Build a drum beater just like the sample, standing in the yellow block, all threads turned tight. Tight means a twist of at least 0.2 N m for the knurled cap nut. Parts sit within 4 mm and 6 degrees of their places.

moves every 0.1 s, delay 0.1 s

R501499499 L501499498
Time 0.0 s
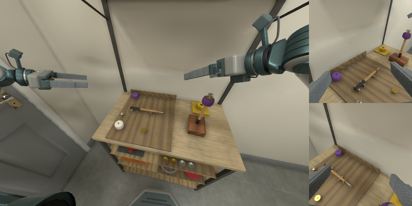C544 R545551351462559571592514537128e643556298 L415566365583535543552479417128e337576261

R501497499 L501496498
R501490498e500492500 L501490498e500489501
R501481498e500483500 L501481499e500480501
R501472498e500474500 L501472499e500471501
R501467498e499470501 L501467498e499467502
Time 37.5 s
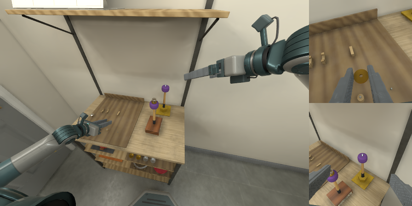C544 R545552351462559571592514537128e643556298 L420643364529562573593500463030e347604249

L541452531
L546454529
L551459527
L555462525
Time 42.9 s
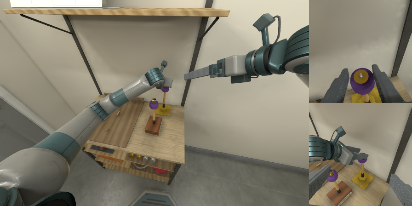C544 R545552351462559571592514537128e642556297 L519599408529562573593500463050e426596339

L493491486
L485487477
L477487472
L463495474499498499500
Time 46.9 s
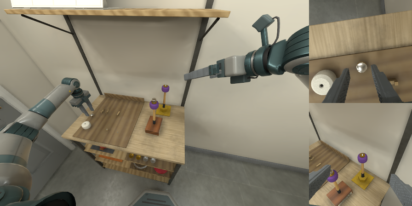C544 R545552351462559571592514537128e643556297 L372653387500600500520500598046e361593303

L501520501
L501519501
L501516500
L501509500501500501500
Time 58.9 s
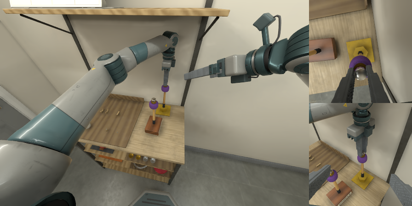C544 R545551351462559571592514537128e642555297 L518598406499600500532500595025e456543348

L498499498499560500500
L499499497500542500500
L499499497500523500500
hold
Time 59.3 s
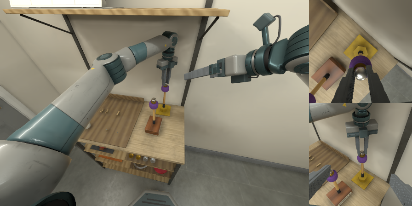C544 R545551351462559571592514537128e642555297 L518598406500600500581500559025e455543348

L498499498
hold
hold
L498499498499479500511
L498499498500459500500e508505500
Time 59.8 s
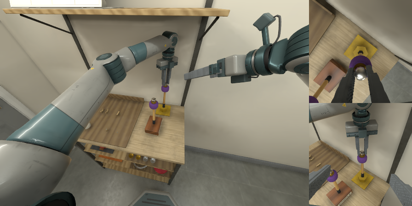C544 R545551351462559571592514537128e642555297 L518598406500600500583500556025e455543348

L499499498500444500500
L499499498500439500500
L499499499500438500500
L498499498500437500500
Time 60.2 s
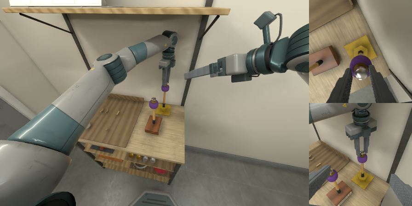C544 R545551351462559571592514537128e642555297 L518597406500600500542500591036e456543348

L498499498500437500500
L498499498500441500500
L499499499500458500500
L499499499500477500500
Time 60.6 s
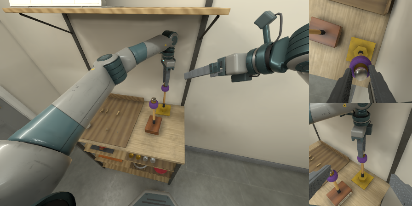C544 R545551351462559571592514537128e642555297 L518597406500600500472500596036e456544348

hold
hold
hold
hold
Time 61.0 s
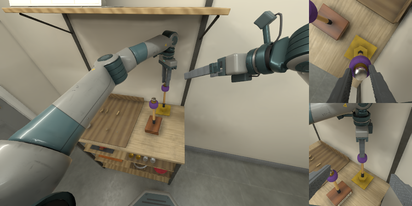C544 R545551351462559571592514537128e642555297 L518597406500600500453500588036e456544348

L498499498500521500464
L498499498500541500500
L499499498500556500500
L499499498500561500500
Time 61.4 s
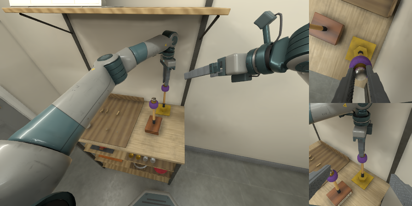C544 R545551351462559571592514537128e642555297 L518597406500600500479500598025e456543348

L499499498500562500500
L499499498500563500500
L498499498499563500500
L498499498499560500500
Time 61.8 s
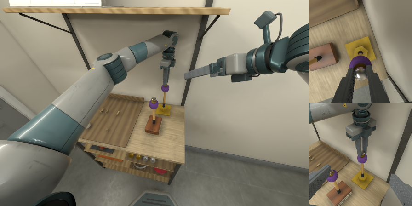C544 R545551351462559571592514537128e642555297 L518597406499600500549500587025e456543348

L498499498499543500500
hold
hold
hold
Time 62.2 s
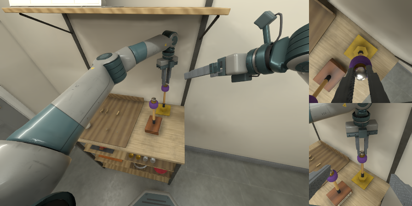C544 R545551351462559571592514537128e642555297 L518597406500600500583500556025e456543348

hold
hold
L498499498500480500511
L498499498500460500500
L499499498500444500500
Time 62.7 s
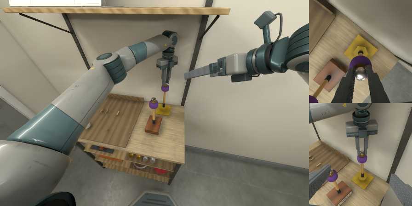C544 R545551351462559571592514537128e642555297 L518597406500600500580500560030e455543348

L499499498500439500500
L499499498500437500500
L499499498500437500500
L498499498500437500500
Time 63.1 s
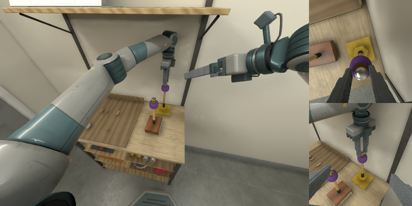C544 R545551351462559571592514537128e642555297 L518597406500600500525500597036e456543348

L498499498500441500500
L498499499500458500500
L499499499500477500500
hold
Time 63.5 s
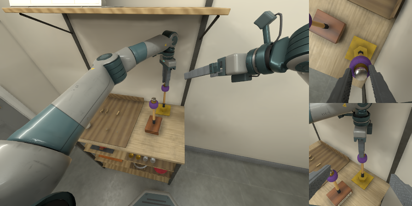C544 R545551351462559571592514537128e642555297 L518597406500600500460500592036e456543348

hold
hold
hold
L498499498500521500464
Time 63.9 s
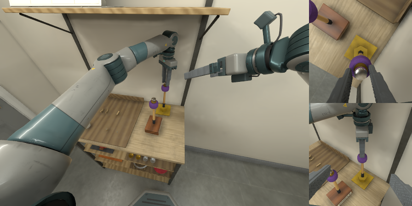C544 R545551351462559571592514537128e642555297 L518597406500600500453500588036e456543348

L498499498500541500500
L498499498500556500500
L498499498500561500500
L498499498500562500500
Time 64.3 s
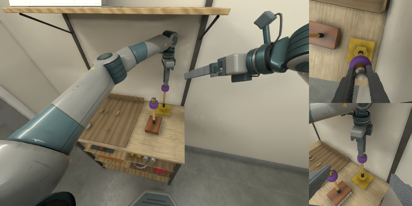C544 R545551351462559571592514537128e642555297 L518597406499600500496500600025e456543348

L499499498499563500500
L499499498499563500500
L499499498499560500500
L498499498500543500500
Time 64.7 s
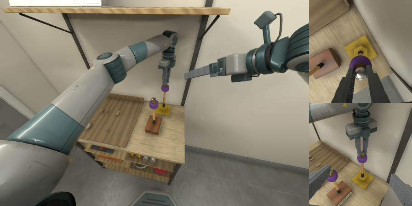C544 R545551351462559571592514537128e642555297 L518597406500600500564500577025e456542348

hold
hold
hold
hold
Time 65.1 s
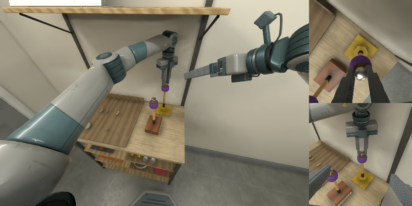C544 R545551351462559571592514537128e642555297 L518597406500600500583500556025e455542348

hold
L498499498500480500511
L498499498500460500500
L498499498500444500500
L499499498500439500500e509506500
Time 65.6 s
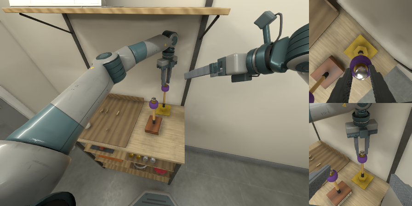C544 R545551351462559571592514537128e642555297 L518597406500600500571500570036e455542348

L499499499500437500500
L499499498500437500500
L499499499500437500500
L499499498500441500500
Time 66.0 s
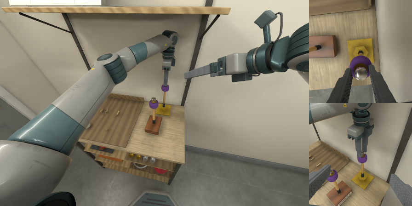C544 R545550351462559571592514537128e642554297 L518597406500600500507500600036e456543348

L499499498500458500500
L498499498500477500500
hold
hold
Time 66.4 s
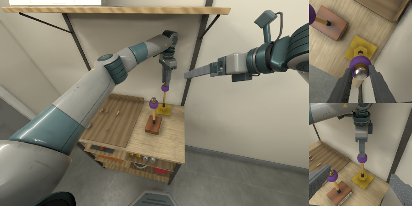C544 R545550351462559571592514537128e642554297 L518597406500600500455500589036e456544348

hold
hold
L499498499500521500464
L499499499500541500500
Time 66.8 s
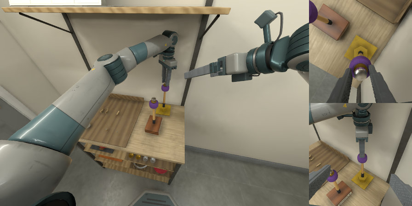C544 R545550351462559571592514537128e642554297 L518597406500600500454500589036e456544348

L499499498500556500500
L499499498500561500500
L498499498500562500500
L498499498500563500500
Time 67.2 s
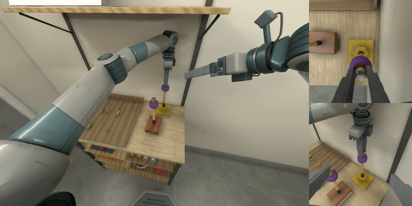C544 R545550351462559571592514537128e642554297 L518597406499600500514500599025e456543348

L498499498499563500500
L499499498499560500500
L499499498499543500500
hold
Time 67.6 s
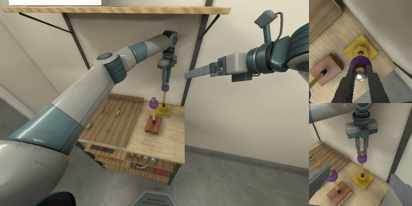C544 R545550351462559571592514537128e642554297 L518597406499600500575500566025e456542348

hold
hold
hold
hold
L498499498500480500511
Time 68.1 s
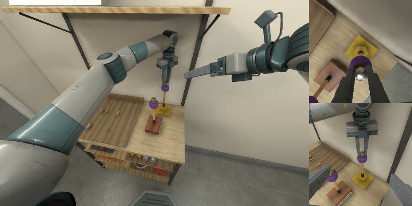C544 R545550351462559571592514537128e642554297 L518597406499600500583501556025e456542348

L498499498500460500500
L498499498500444500500
L498499498500439500500
L499499498500437500500
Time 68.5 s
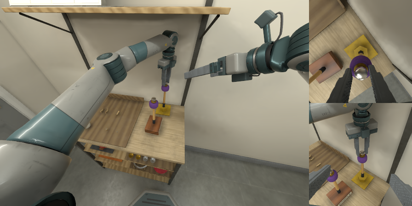C544 R545550351462559571592514537128e642554297 L518597406499600500558500581036e456542348

L499499499500437500500
L499499499501437500500
L498499499501441500500
L498499498500458500500
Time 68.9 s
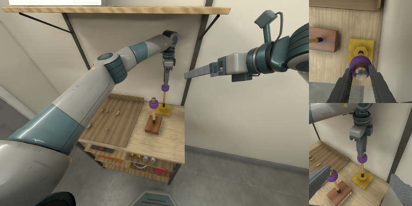C544 R545550351462559571592514537128e642554297 L518597406499600500489500599036e456543348

L498499498500477500500
hold
hold
hold
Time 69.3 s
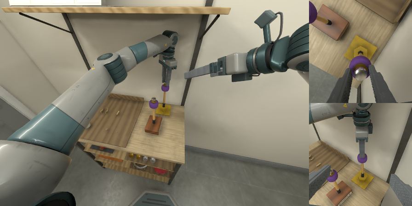C544 R545550351462559571592514537128e642554297 L518597406499600500453500588036e456543348

hold
L498498499500521500464
L498499499500541500500
L499499498500556500500
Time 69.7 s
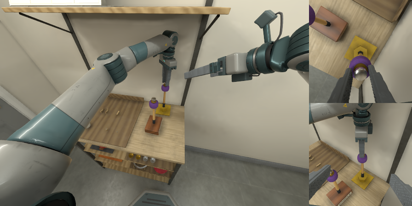C544 R545550351462559571592514537128e642554297 L518597406499600500463500593026e456543348

L499499498500561500500
L499499498499562500500
L499499498499563500500
L499499498499563500500
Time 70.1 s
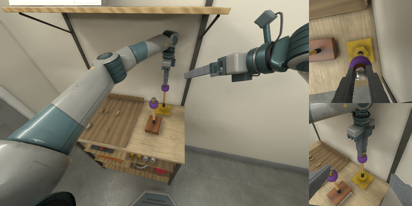C544 R545550351462559571592514537128e642554297 L518597406499600500532500595025e456542348

L498499498499560500500
L498499498499543500500
hold
hold
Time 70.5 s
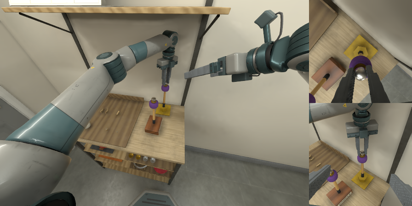C544 R545550351462559571592514537128e642554297 L518597406499600500581500559025e456542348

hold
hold
hold
L498499498500480500511
L498499498500459500500
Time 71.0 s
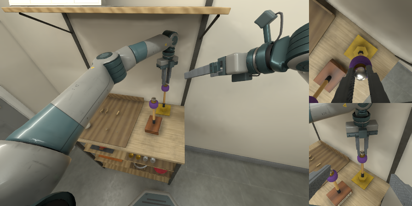C544 R545550351462559571592514537128e642554297 L518597406500600500583500556025e456542348

L498499498500444500500
L499499498500439500500
L499499498500438500500
L499499498500437500500e508505500
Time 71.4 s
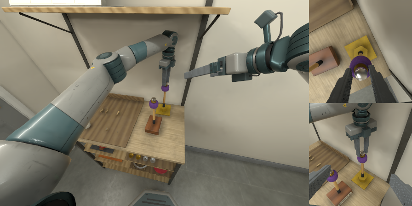C544 R545550351462559571592514537128e642554297 L518597406499600500542500591036e456542348

L498499498500437500500
L498499498500441500500
L498499498500458500500
L498499498500477500500
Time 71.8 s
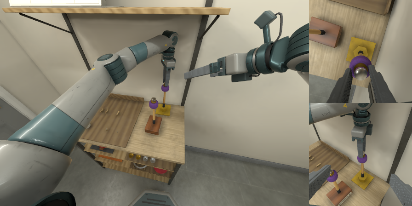C544 R545550351462559571592514537128e642555297 L518597406499600500472500596036e456543348

L499499498
hold
hold
hold
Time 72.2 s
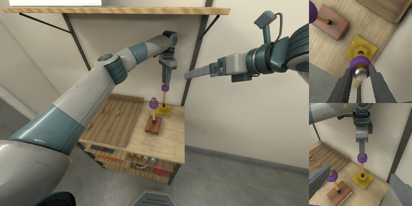C544 R545550351462559571592514537128e642555297 L518597406499600499453500588036e456544348

L498499499500521500464
L498499499500541500500
L498499499500556500500
L499499498500561500500
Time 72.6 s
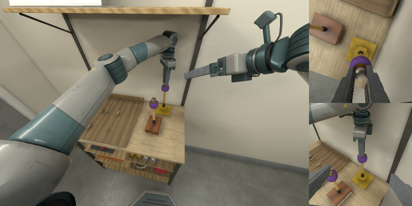C544 R545550351462559571592514537128e642555297 L518597406499600500479500598025e456543348

L499499498500562500500
L499499498500563500500
L498499498499563499500
L498499498499560500500
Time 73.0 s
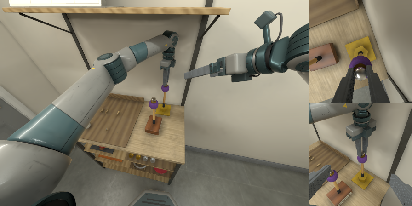C544 R545550351462559571592514537128e642555297 L518597406499600500549500587025e456543348

L498499498499543500500
hold
hold
hold
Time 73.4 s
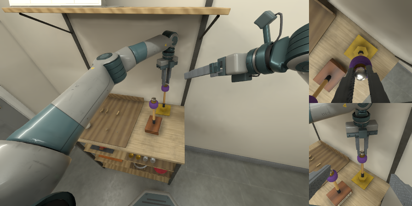C544 R545550351462559571592514537128e642555297 L518597406500600500583500556025e456543348

hold
hold
L499499498500480500511
L499499498500459500500
L499499498500444500500
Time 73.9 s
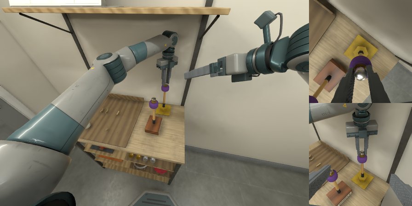C544 R545550351462559571592514537128e642555297 L518597406500600500580500560037e456543348

L499499498500439500500
L498499498500438500500
L498499498500437500500
L498499499500437500500
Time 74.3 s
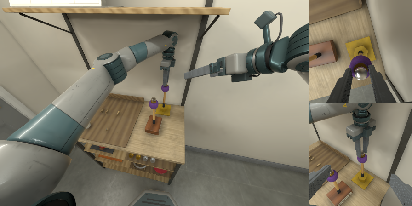C544 R545550351462559571592514537128e642555297 L518597406500600500525500597036e456543348

L499499499500441500500
L499499498500458500500
L499499498500477500500
hold
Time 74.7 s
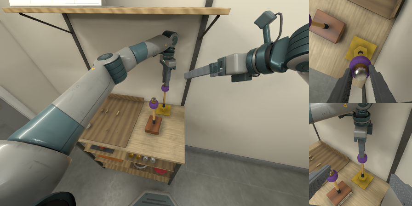C544 R545550351462559571592514537128e642555297 L518597406500600500460500592036e456543348

hold
hold
hold
L498498498500521500464
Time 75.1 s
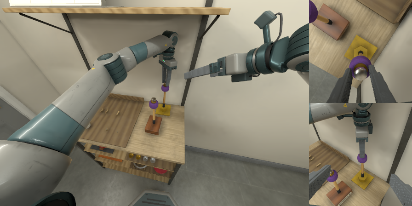C544 R545550351462559571592514537128e642555297 L518597406500600499453500588036e456543348

L498499498500541500500
L498499499500556500500
L498499499500561500500
L499499498500562500500
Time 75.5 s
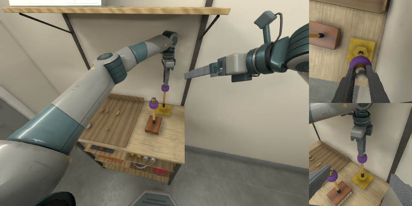C544 R545550351462559571592514537128e642555297 L518597406499600500496500600025e456543348

L499499498500563500500
L499499498500563500500
L498499498499560500500
L498499498499543500500
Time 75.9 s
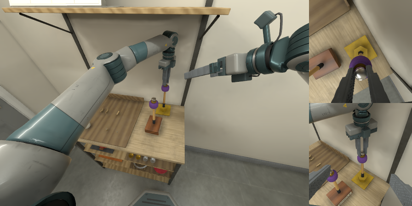C544 R545550351462559571592514537128e642555297 L518597406499600500564500577025e456542348

hold
hold
L498498498500502500500
hold
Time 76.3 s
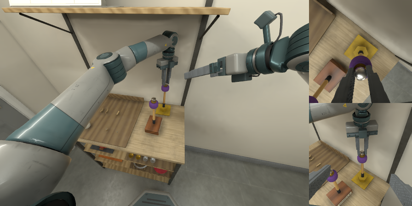C544 R545550351462559571592514537128e642555297 L518597406499600500583500556025e456542348

hold
hold
L499498498500480500511
L499498498500459500500
L499499498500444500500e506504499
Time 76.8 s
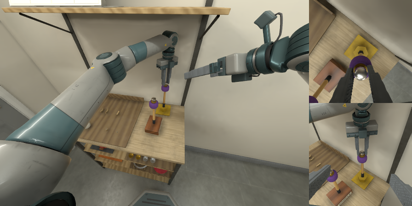C544 R545550351462559571592514537128e642555297 L518597406500600500580500560036e455542348

L498500498500439500500
L498500498500438500500
L498500499500437500500
L499499499500437500500
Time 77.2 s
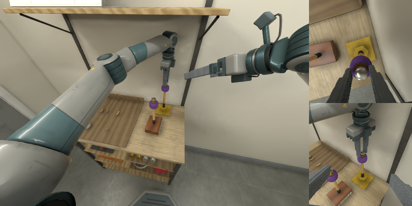C544 R545551351462559571592514537128e642555297 L518598406500600500526500597036e456543348

L499499498500440500500
L499499498500457500500
hold
hold
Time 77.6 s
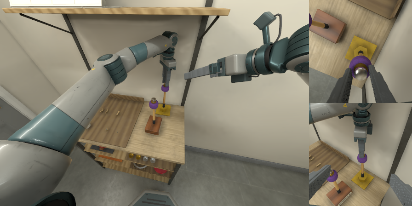C544 R545551351462559571592514537128e642555297 L518598406500600500459500591036e456543348

hold
hold
hold
L498498498500520500464
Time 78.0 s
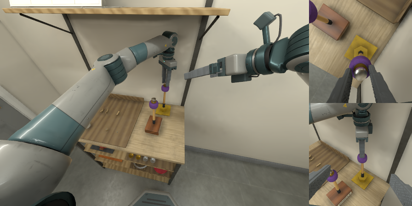C544 R545551351462559571592514537128e642555297 L518598406500600499453500588036e456544348

L498498498500541500500
L498499499500556500500
L499499499500561500500
L499499498500562500500
